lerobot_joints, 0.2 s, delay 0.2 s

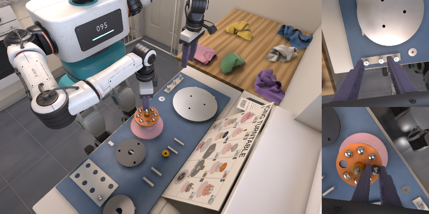R joints 90 17 -87 106 -89 93 41, 376 -15 115, 0 0 -100, -74 67 0, 17. L joints 131 59 -121 120 -71 85 -123, 380 269 186, 0 0 -100, 6 -100 0, 50. Torso joints 333. Base. Camera 735 -376 746, -38 49 -78, 76 65 4
{"right_j1.pos": 89.7, "right_j2.pos": 17.2, "right_j3.pos": -86.7, "right_j4.pos": 106.2, "right_j5.pos": -89.3, "right_j6.pos": 93.2, "right_j7.pos": 41.1, "right_grip.pos": 13, "left_j1.pos": 130.7, "left_j2.pos": 59.4, "left_j3.pos": -120.8, "left_j4.pos": 119.5, "left_j5.pos": -70.6, "left_j6.pos": 85.3, "left_j7.pos": -123.0, "left_grip.pos": 39, "t1.pos": 333.2, "forward.pos": 0.0, "left.pos": 0.0, "turn_left.pos": 0.0}

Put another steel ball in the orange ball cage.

{"right_j1.pos": 88.8, "right_j2.pos": 17.3, "right_j3.pos": -87.5, "right_j4.pos": 106.3, "right_j5.pos": -90.4, "right_j6.pos": 92.5, "right_j7.pos": 41.0, "right_grip.pos": 25, "left_j1.pos": 130.7, "left_j2.pos": 59.4, "left_j3.pos": -120.8, "left_j4.pos": 119.5, "left_j5.pos": -70.6, "left_j6.pos": 85.3, "left_j7.pos": -123.0, "left_grip.pos": 39, "t1.pos": 333.2, "forward.pos": 0.0, "left.pos": 0.0, "turn_left.pos": 0.0}
